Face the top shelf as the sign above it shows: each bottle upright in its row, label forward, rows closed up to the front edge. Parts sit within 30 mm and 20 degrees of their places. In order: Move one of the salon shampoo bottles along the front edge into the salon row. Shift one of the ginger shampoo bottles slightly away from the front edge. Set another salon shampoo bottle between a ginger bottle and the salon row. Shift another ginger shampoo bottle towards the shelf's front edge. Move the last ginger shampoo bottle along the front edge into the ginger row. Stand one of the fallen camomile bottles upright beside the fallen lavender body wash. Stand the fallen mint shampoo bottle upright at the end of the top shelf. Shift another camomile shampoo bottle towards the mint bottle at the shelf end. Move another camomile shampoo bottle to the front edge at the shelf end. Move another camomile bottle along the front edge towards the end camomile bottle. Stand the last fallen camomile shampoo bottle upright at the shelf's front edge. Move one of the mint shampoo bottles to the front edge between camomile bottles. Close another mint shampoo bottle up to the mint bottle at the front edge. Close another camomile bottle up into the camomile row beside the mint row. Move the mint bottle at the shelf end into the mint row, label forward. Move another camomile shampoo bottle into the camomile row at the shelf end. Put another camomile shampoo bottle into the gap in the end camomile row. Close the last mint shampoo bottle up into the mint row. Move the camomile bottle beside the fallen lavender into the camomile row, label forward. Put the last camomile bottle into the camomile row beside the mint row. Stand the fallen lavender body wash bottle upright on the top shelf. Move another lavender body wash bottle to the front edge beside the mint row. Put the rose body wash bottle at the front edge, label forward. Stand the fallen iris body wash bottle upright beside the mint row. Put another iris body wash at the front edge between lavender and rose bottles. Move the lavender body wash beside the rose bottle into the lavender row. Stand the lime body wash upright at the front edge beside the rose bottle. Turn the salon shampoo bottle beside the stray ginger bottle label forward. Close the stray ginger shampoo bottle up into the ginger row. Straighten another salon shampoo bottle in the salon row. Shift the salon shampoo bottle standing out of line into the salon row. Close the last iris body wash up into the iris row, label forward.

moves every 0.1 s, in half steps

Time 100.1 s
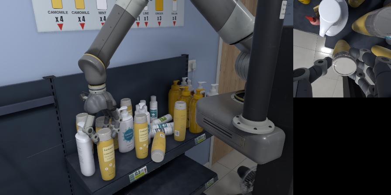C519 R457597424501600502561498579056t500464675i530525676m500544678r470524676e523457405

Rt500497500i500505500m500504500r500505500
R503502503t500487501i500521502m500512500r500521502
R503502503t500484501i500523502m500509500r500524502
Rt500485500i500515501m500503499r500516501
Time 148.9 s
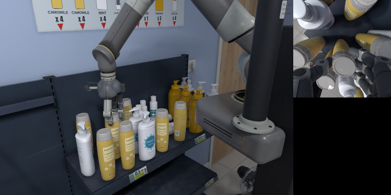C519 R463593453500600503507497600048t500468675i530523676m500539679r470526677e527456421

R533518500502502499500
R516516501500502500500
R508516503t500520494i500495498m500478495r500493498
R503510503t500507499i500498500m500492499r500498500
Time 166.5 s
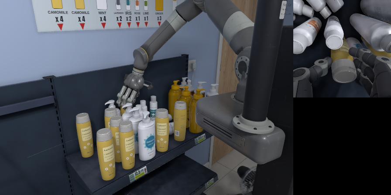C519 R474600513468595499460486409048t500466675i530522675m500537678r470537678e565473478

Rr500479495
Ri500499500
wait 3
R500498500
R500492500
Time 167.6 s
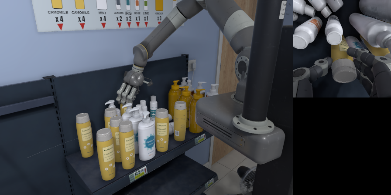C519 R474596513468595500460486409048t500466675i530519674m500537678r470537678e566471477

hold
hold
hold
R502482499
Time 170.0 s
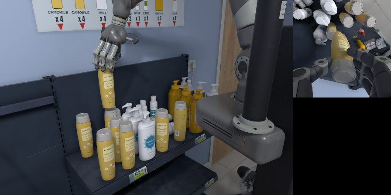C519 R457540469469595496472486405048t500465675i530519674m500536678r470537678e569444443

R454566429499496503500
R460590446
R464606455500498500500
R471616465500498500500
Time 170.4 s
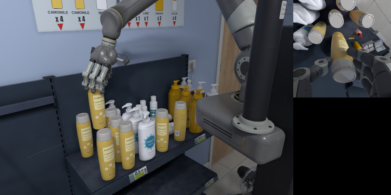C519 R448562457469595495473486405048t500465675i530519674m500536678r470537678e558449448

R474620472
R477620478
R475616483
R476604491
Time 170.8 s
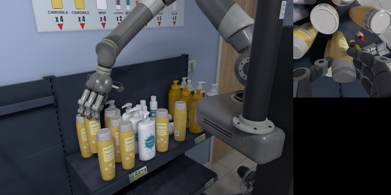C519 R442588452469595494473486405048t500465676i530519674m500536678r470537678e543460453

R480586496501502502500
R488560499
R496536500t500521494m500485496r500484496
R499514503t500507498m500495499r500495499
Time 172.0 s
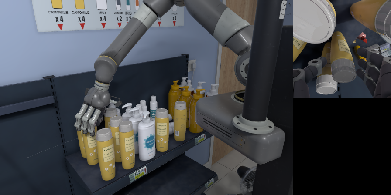C519 R439600451469595495473486405077t500449676i530546678m500550679r470550678e534467454

Ri500505500
hold
hold
R500500500i500501500
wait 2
R504484500500502500500
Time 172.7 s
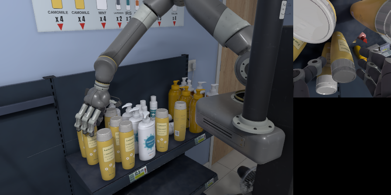C519 R439600451469595495473486405078t500449676i530549678m500550679r470550678e534467454

R509466500
R510452502500508496500
R511446510498518492500t500502500i500498500m500497499r500497499
R518446529498532486500t500504500m500498500r500498500
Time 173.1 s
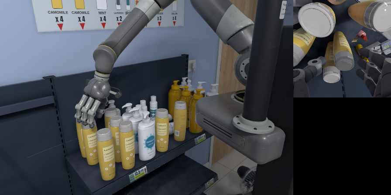C519 R442589452472596498462487408076t500449676i530549678m500548678r470548678e538462451

R530448555498544481500t500502500m500498500r500498500
R539464579498558477500t500505500i500497500m500498500r500497500
R542484595496568473500t500499500i500499500m500499500r500499500
R537500591493562475500t500499500
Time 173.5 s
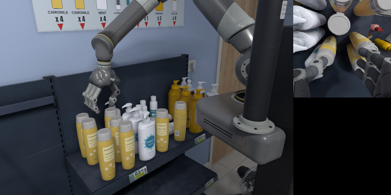C519 R451583470490599504425495435072t500452676i530547678m500547678r470546678e538459447

R533508575491550480500
R524512553493536485500
R515510533496524491500
R506506513
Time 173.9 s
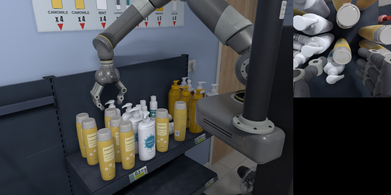C519 R455585480500600500411499455073t500451676i530547678m500547678r470546678e535464452

R502502504
R502500499500500500500
hold
R500506500
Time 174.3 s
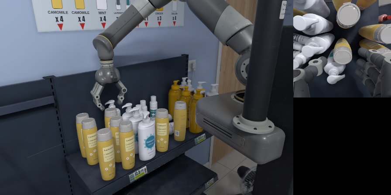C519 R455585480500600500411499455073t500451676i530547678m500547678r470546678e535464452

R500528500500502500500
R500552500t500504500i500496500m500496500r500496500
R500554500500502500500t500512500i500488500m500488500r500488500
R500542500t500512500m500488500r500488500
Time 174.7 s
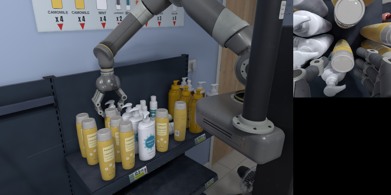C519 R455595480500600499410500457060t500457676i530540678m500540678r470540678e532468454

R503522501t500512500i500488500m500488500r500488500
R505508502t500501500i500498500m500499500r500498500
Rt500510498i500498499m500492498r500497499
R505506502t500520494i500493498m500485497r500493498
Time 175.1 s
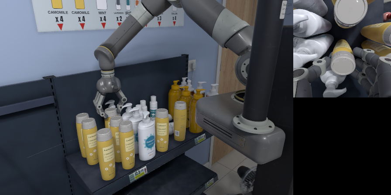C519 R456596481499600500410499457056t500462676i530533677m500541678r470533678e532469454

R505504502t500529491i500488497m500480496r500488497
Rt500526491m500478495r500490497
Rt500526491i500491498m500472494r500491497
Rt500525491i500492498m500467493r500492498
Rt500525492
hold
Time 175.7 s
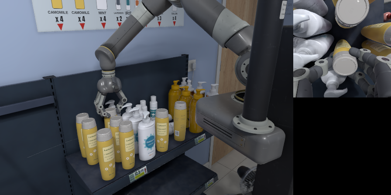C519 R456596481499600499410499457054t500467675i530524675m500544678r470523675e532469455

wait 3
R502502499
R502496499
R503488501
R501478502
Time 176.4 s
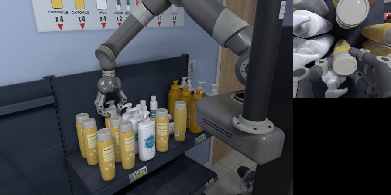C519 R456596481500600499410499457054t500466675i530523675m500544678r470523676e532469454

R500470500
R499476498
R500486500
hold
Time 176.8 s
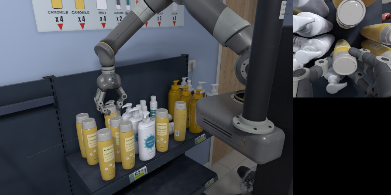C519 R456592481500600500410500457054t500466675i530523675m500544678r470523676e533467453

hold
hold
hold
hold
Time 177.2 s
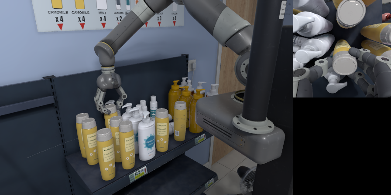C519 R456592481500600500410500457054t500466675i530523675m500544678r470523676e533467453

hold
R497478495500498500500
R495454489500496500500
R493422479500494500500
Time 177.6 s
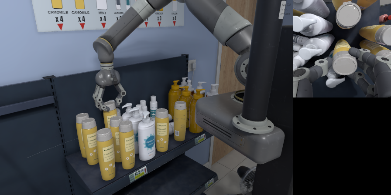C519 R455586479500600500411500455054t500466675i530523675m500544679r470523676e534465452

R489398472500492500500
R487380466500492500500
R486374465500490500500
R487372458500490500500
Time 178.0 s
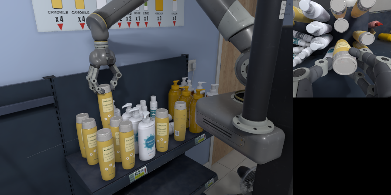C519 R452560472499600500414499449054t500466675i530523675m500544679r470523676e540456444

R488374450500490500500
R491388438499490498500
R492406425497490499500
R488438407498492501500
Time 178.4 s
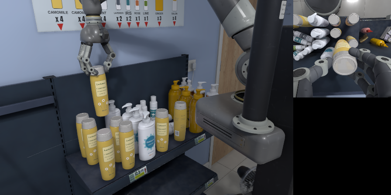C519 R450538457499600499418499442054t500466675i530523675m500544679r470523676e544449435

R484472393498494501500
R475512399498494501500
R468544416498496501500
R463576440498496501500
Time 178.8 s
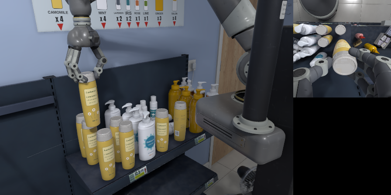C519 R444543436498600499420498439054t500466675i530523675m500544679r470522676e542448429

R460598457
R461612467499498503500
R467618476499496503500
R489616490
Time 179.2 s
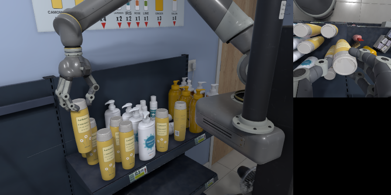C519 R436569430499600498422498437054t500466675i530523675m500544679r470522676e529458432

R510610508
R529592524499498503500
R540576534
R543562535
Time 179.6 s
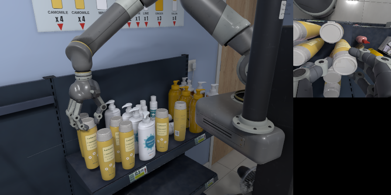C519 R443589435498600498423497437054t500466675i530523675m500544679r470522676e525463437

R538550531500498500500
R525534521
R514526511t500520494i500496499m500477495r500497499
Rt500507499i500499500m500492499r500499500
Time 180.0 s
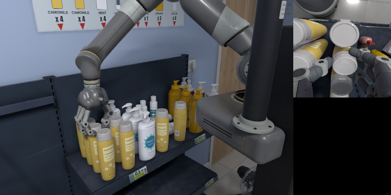C519 R447596438498600498423497436055t500466675i530523675m500544679r470523676e525465440

R502504499t500499500i500501500m500501500r500501500
Rt500498500i500502500m500502500r500502500
R499504498t500497500i500503500m500503500r500503500
R499504498t500496500i500505500m500504500r500505500
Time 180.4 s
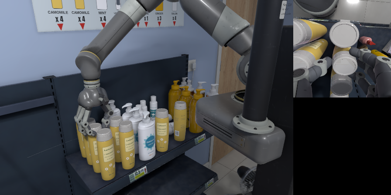C519 R447597438498600498423497436061t500463675i530525675m500547679r470525676e525465440

R499504498t500488500i500520502m500510500r500521502
Rt500487500i500522502m500506500r500521502
R499498498i500515502m500501500r500515502
Rt500497501i500505501m500496500
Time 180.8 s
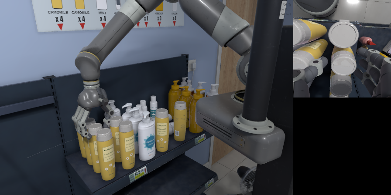C519 R447597438498600498423497436078t500451675i530546678m500553679r470545678e525466440

Rm500494499
R500500500m500494499
Rt500501500
hold
hold
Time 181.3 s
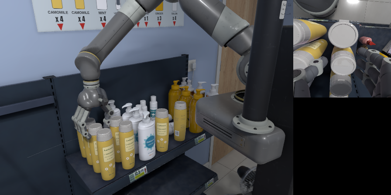C519 R447597438498600498423497436071t500452676i530545678m500546678r470545678e525466440

R501484502
R501466502
R503452501
R503446501
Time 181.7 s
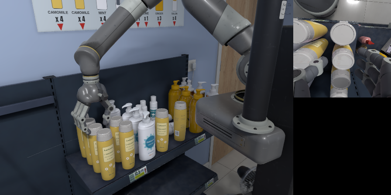C519 R447591438498600498423497436071t500452676i530545678m500546678r470545678e528462439

R500450500
R500460500
R500478500
R500492500
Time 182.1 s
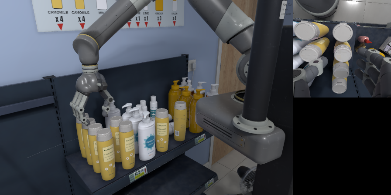C519 R447582438498600498423497436071t500452676i530545678m500546678r470545678e531459438

hold
hold
Rt500498501i500504501m500502501r500505501
Rt500487503i500518501m500512503r500519501
Rt500471504i500553494m500528504r500553494
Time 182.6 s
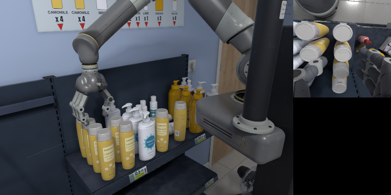C519 R447582438498600498423497436073t500451676i530548679m500548678r470548679e531459437

Rt500460500i500562486m500537500r500562486
Rt500471498i500549484m500531497r500548484
Rt500484497i500526486r500525487
Rt500490497i500512491r500513490
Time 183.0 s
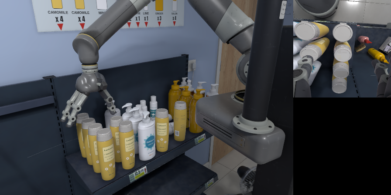C519 R447582438498600498423497436152t500413678i530615665m500589679r470615665e531459437

Rt500494498i500510492r500510492
Ri500506495
R503500512503498503500i500504497
R510500531508496507500
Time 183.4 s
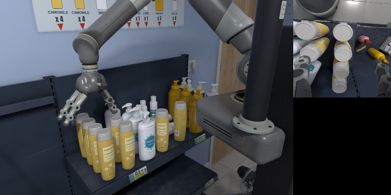C519 R447582439497600499424497435152t500408676i530623658m500590678r470625657e531458437

R520500561513492514500
R530500594518488520500
R531498596518488520500
R524498571514490516500
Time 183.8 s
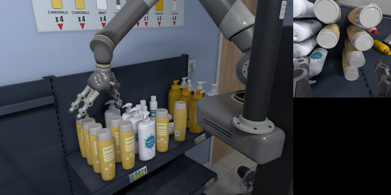C519 R452582457484598510429496429152t500408676i530624657m500590678r470625657e540453439

R513500538509494509500
hold
R502500504
R501500502502500499500
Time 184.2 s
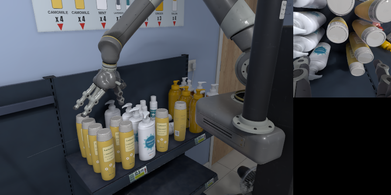C519 R454582462480597513431495427152t500408676i530624657m500590678r470625657e543452439

R501500502
hold
R501500502
hold
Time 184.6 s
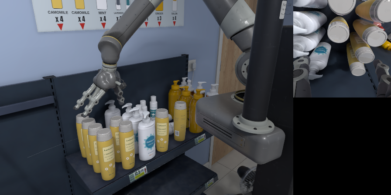C519 R454582462480597513431496427152t500408676i530624657m500590678r470625657e542452439

R501500502
R501500502501500502500
hold
R501498502
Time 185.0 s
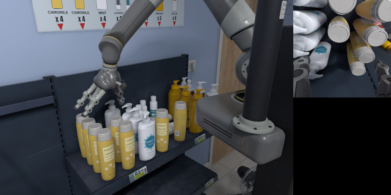C519 R454582462479597514432496427152t500408676i530624657m500590678r470625657e543452439

R501500502
R501500502
hold
R501500502
R502500504
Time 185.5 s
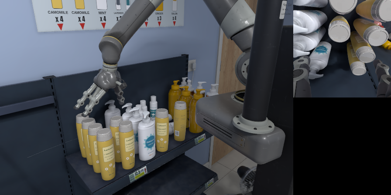C519 R454582463479597514431496427152t500408676i530624657m500590678r470625657e543452439

R502500504500498500500
Rt500508500m500492500
R503500501501500502500t500512500m500488500
Rt500510499m500490499
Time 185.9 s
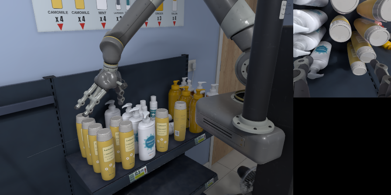C519 R454582463479597514432496427140t500417677i530624657m500580679r470625657e543452439

R501498502t500508499m500490499
Rt500507499m500489499
Rt500507500m500488500
R501500502t500507499m500488500
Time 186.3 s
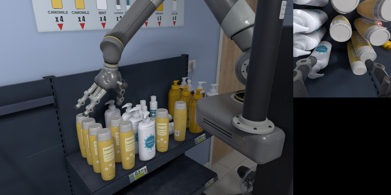C519 R454582464479597514432496427118t500425676i530624657m500567678r470625657e543451439

Rt500507499m500487500
R501500502t500507500m500488500
Rt500508500m500488500
R501500502t500509500m500488500
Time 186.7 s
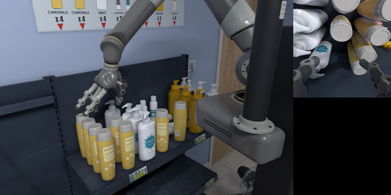C519 R454582464479597514432496427095t500433676i530624657m500552678r470625657e543452439

R501500502503498501500t500510500m500488500
Rt500510500m500488500
R501498502500500500500t500510500m500489500
Rt500510500m500495500
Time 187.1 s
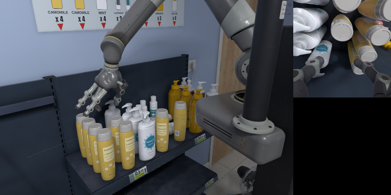C519 R454582464478596515432496426070t500444676i530624657m500538678r470625657e543451439

Rt500509500m500496500
R501500502t500512500
R501500502501500502500t500512500
Rt500503500
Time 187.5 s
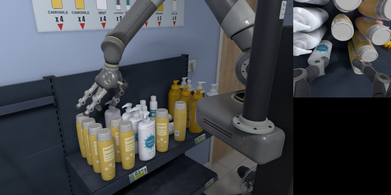C519 R454582465478596515432496426056t500457676i530624657m500536678r470625657e544451439

R501500502t500506499i500498502m500488498r500497502
Rt500504500i500501500m500499500r500500499
R501500502t500507499i500499501m500493499r500499501
R503500505t500503500i500501499m500506501r500502498
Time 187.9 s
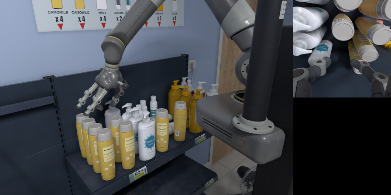C519 R455582465478596515432496426045t500461676i530623658m500530677r470624657e544451439

R504500509503498501500
R513500538509494509500
R526500585516488521500
R537500609518484525500
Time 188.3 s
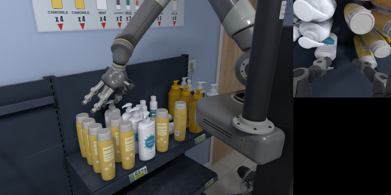C519 R458582478467592521438496422050t500462676i530622659m500535678r470624657e547450440

R534502603515486524500i500503497
R525502579514488520500
R516502550510492513500
R508498527506496508500
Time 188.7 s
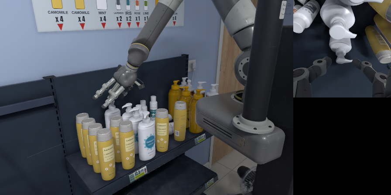C519 R463582493454585525445495417050t500462676i530622659m500535678r470624656e553450446

R505498511i500504496
hold
hold
hold
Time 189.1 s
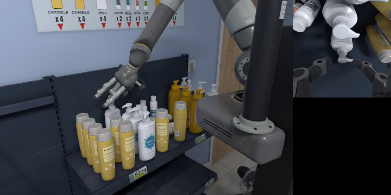C519 R463582494453584526445495416050t500462676i530622659m500535678r470624656e554450446

R489520505500502500500
R477542513500504500500
R470554516
R470552516t500504500i500503498m500496500
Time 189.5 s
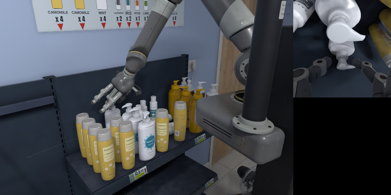C519 R458591497454585526444495417050t500462676i530622659m500535678r470624656e545454447

R480540514t500512500m500488500
R486528509m500488500
R491512504t500512500m500488500
R498504501t500512500m500501500
